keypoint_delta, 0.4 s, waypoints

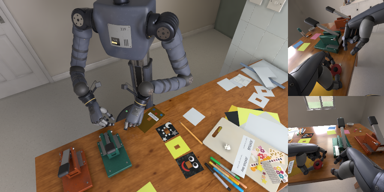R -205 715 470, 61 79 3, 5 0 -100, 7, tips 15 31 125, 15 62 125, 6 44 74, -10 40 66, -22 39 59. L -125 751 477, -28 95 11, 33 -2 95, 22, tips 16 -21 107, 17 -72 107, 6 -45 62, -10 -43 56, -22 -42 51. Camera 766, -4 75 66, 100 6 0

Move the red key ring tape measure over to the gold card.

R511502500494504496494504505t500500500i500500500m500500500r500500500l500500500 L488508499496500487504500517t501487496i502512495m500500500r500500500l500500500
